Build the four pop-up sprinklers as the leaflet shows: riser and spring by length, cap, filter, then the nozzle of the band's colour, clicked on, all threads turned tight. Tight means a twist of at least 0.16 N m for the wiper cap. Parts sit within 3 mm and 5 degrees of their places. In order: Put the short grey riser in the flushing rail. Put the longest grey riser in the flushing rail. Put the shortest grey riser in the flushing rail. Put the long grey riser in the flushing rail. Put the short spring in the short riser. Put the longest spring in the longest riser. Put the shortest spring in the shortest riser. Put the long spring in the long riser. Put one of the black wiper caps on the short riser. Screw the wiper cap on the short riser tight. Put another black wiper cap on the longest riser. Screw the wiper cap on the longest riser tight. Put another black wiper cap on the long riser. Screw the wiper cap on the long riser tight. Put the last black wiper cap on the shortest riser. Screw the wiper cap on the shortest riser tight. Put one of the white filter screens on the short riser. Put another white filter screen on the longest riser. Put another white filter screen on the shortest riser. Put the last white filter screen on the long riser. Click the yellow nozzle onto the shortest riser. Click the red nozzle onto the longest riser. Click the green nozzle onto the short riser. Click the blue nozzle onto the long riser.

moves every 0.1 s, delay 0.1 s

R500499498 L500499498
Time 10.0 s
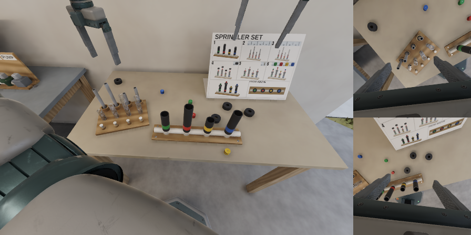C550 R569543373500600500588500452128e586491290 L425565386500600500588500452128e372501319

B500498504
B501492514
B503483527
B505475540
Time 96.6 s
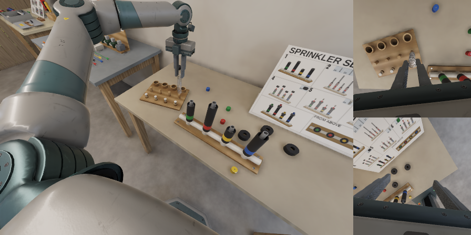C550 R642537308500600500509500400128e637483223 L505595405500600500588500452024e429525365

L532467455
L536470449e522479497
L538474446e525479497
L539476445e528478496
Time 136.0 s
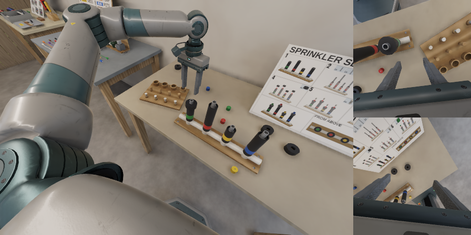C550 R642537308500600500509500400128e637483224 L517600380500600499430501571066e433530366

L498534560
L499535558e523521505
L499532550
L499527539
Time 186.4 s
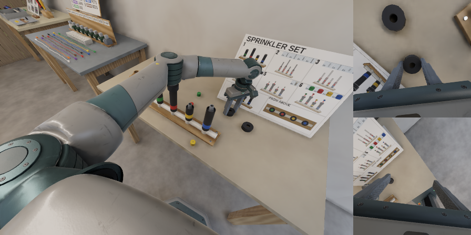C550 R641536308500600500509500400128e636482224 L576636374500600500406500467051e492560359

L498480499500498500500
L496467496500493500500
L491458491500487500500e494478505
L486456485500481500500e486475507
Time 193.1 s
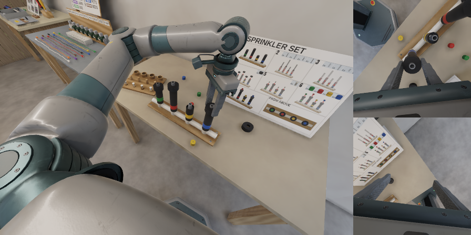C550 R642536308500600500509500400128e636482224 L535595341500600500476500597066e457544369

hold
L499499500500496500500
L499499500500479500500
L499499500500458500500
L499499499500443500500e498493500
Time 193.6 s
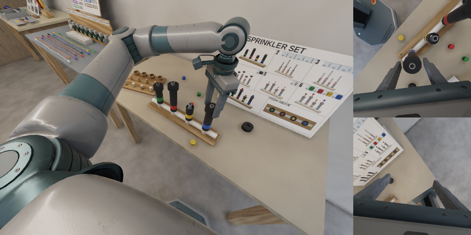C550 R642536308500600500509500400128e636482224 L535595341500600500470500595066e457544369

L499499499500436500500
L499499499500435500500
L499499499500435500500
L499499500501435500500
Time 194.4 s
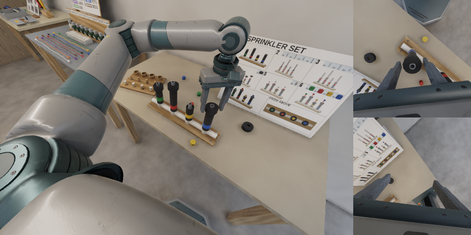C550 R642536308500600500509500400128e636482224 L535595341500600500402500478066e456539369

L499499500500435500500
L499499499500435500500
L499499500500435500500e500491499
L499499499500436500500
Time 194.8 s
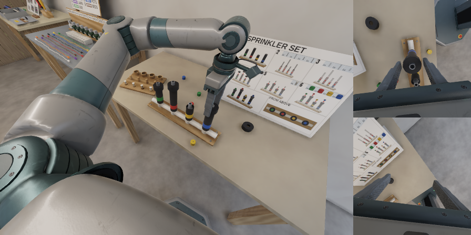C550 R642536308500600500509500400128e636482224 L536594341500600500445500416066e456537369

L499499499500436500500
L498499499500435500500
L499499499500435500500
L499499500500435500500
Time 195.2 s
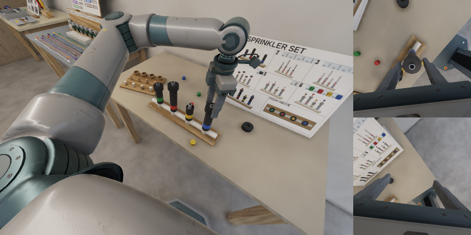C550 R642536308500600500509500400128e636482224 L536595341500600500519500402066e456534368

L499499500500435500500e498491499
L499499500500435500500
L499499499500435500500
L499499499500435500500
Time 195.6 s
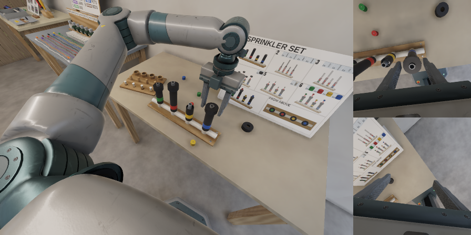C550 R642536308500600500509500400128e636482224 L536595341500600500582500443066e455531368

L499499499500435500500e499489498
L499500499500435500500
L499499499501435500500
L499499499501435500500
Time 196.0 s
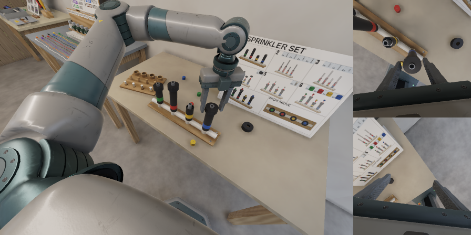C550 R642536308500600500509500400128e636482224 L536595341500600500599500517066e455527367

L499499500500439499500
L499499500500457499500
hold
L499499499500493500500
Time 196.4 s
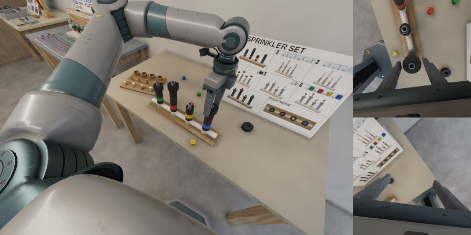C550 R642536308500600500509500400128e636482224 L536595341500600500564500577066e455524367

hold
hold
L499499499500500500478
hold
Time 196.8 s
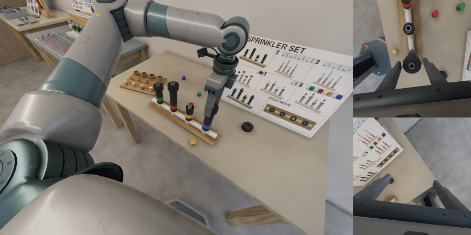C550 R642536308500600500509500400128e636482224 L536595341500600500559500581066e455524366

hold
hold
L499499500500504500500
L499499500500521500492
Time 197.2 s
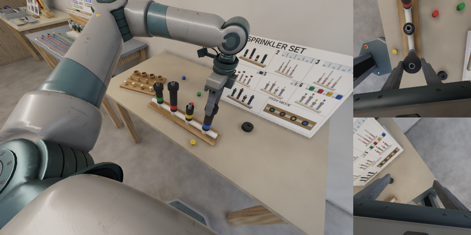C550 R642536308500600500509500400128e636482224 L536595341500600500559500580051e455524366

L499500500500542500500e501505501
L499500500500557500500
L499500500500563500500
L499500500500565500500
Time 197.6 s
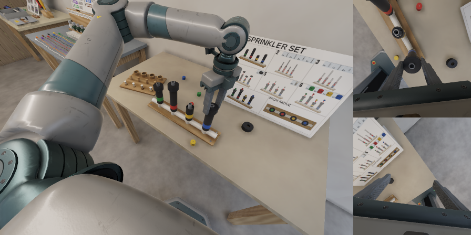C550 R642536308500600500509500400128e636482224 L536595341500600500590500544051e455525367

L499500500500565500500
L499500500500565500500
L499500500500565500500e501510502
L499500500500565500500
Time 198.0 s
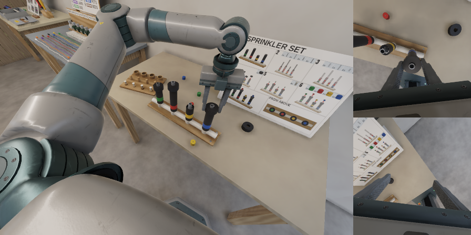C550 R642536308500600500509500400128e636482224 L536595341500600500595500469051e455529368

L499500500500565500500
L499500500500565500500
L499500500500565500500
L499500500500565500500e502509501
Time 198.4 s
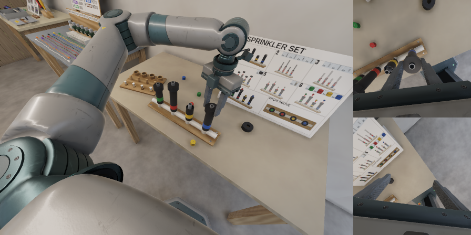C550 R642536308500600500509500400128e636482224 L536595341500600500546500411051e455533368

L499500500500565500500
L499500499500565500500
L499500499500565500500
L499500499500565500500
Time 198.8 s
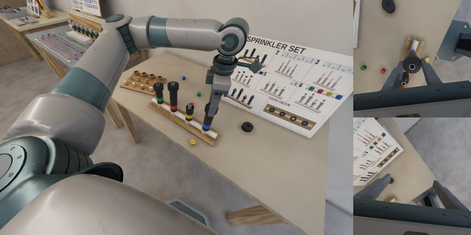C550 R642536308500600500509500400128e636482224 L535595341500600500462500407051e456537369

L499500499500565500500e501508501
L499500499500565500500
L499500499500565500500
L499500499500565500500
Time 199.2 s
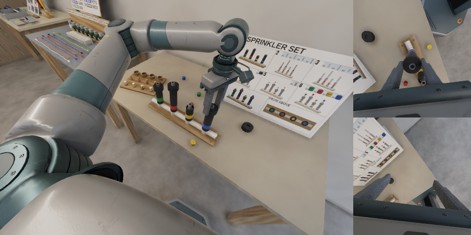C550 R642536308500600500509500400128e637483224 L536596341500600500413500451051e456539369

L499500499500565500500
L499500499500565500500e502505500
L499500499500565500500
L499500499500565500500
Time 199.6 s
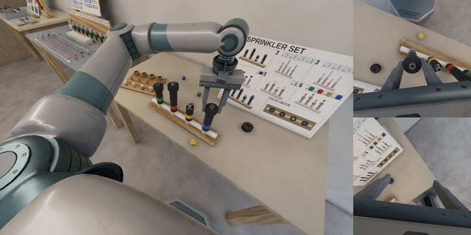C550 R642536308500600500509500400128e637482224 L536595341500600500404500526051e457541369

L499500499500565500500
L499500499500565500500
L499500499500562500500
L499499499500544500500
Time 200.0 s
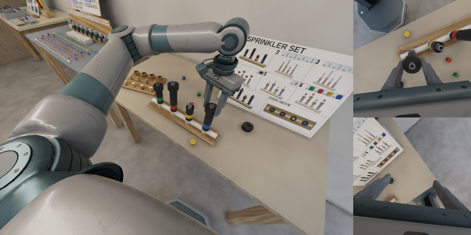C550 R642536308500600500509500400128e636482224 L536595341500600500449500586051e457543369

L499499499500523500500
hold
hold
hold
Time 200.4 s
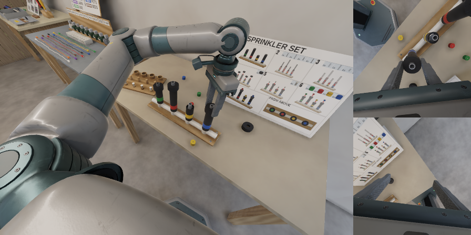C550 R642536308500600500509500400128e636482224 L536595341500600500476500597051e457545369

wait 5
L499499499500500500515
hold
L499499499
hold
L499499499500489500500
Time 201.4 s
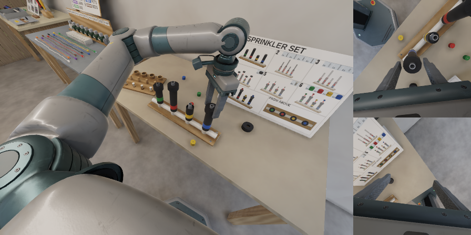C550 R642536308500600500509500400128e636482224 L536595341500600500476500597066e458545369

L499499499500468500500e499495500
L499499499500449500500
L499499500501439500500
L499499500501436500500
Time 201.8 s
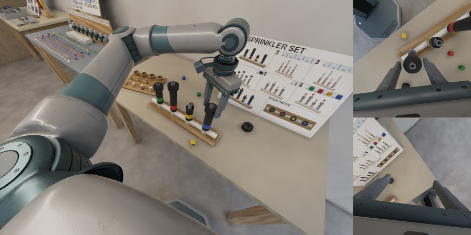C550 R642536308500600500509500400128e636482224 L536595340500600500449500586066e457543369

L499500500500435500500
L499500499500435500500e497492500
L498499499500435500500
L499498499500435500500
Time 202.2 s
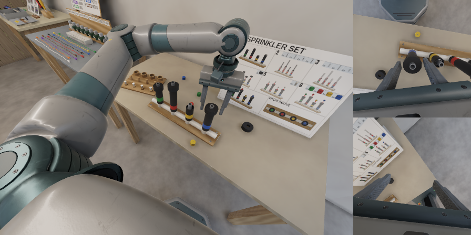C550 R642536308500600500509500400128e636482224 L536596341500600500404500526066e457542369

L498499499500435500500
L499499499500435500500
L499499500500435500500
L499499500500435500500
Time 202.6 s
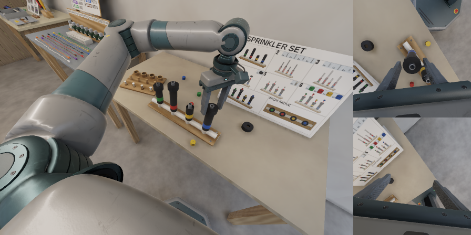C550 R642536308500600500509500400128e636482224 L536595341500600500413500451066e456539369

L499499500500435500500e500492499
L499499499500435500500
L499499499500435500500
L499499499500435500500
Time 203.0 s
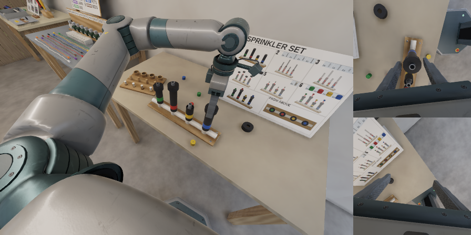C550 R642536308500600500509500400128e636482224 L536595341500600500471500404066e456536368

L499499499500435500500e500493499
L499499499500435500500
L499500499500435500500
L499499499500435500500e498490499
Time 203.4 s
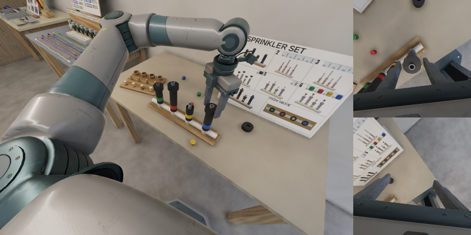C550 R642536308500600500509500400128e636482224 L536595341500600500547500412066e456533368

L499499499500435500500
L499499500500436500500
L499499500500436500500
L499499500500435500500
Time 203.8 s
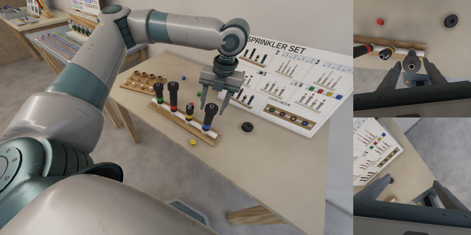C550 R642536308500600500509500400128e636482224 L536595341500600500595500469066e455530368

L499499499500435500500e500490498
L499499499500435499500
L499499499500435500500
L499499499500447500500
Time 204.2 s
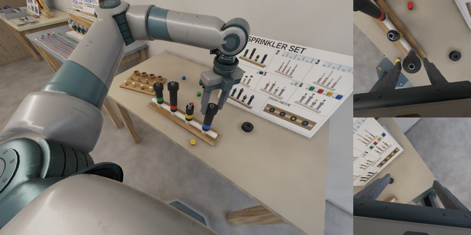C550 R642536308500600500509500400128e636482224 L536595341500600500590500544066e455526367

L499499499500467500500
hold
hold
hold
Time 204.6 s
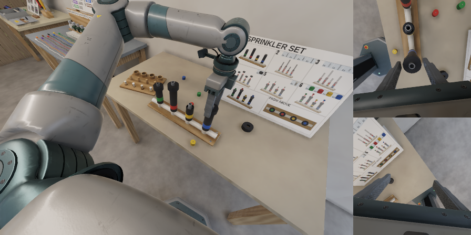C550 R642536308500600500509500400128e636482224 L536595340500600500559500581066e455525367

hold
L499499500500500500478
hold
hold
hold
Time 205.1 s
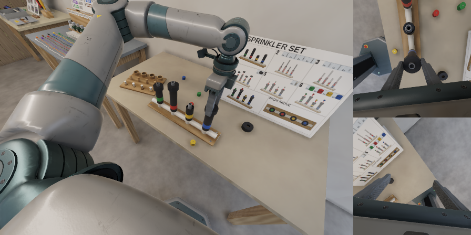C550 R642536308500600500509500400128e636482224 L536595341500600500559500581051e455525367

L498500499500512500500
L498500499500532500492
L498500499500551500500e500508502
L499500499500561500500
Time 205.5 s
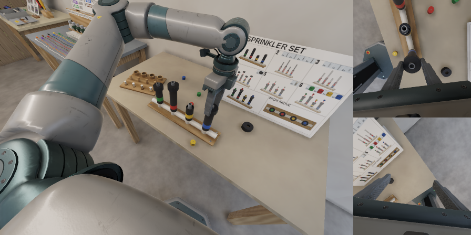C550 R642536308500600500509500400128e636482224 L536595341500600500574500567051e455525367

L499500500500564500500
L499500500500565500500
L499500500500565499500
L499500500500565499500e501509501
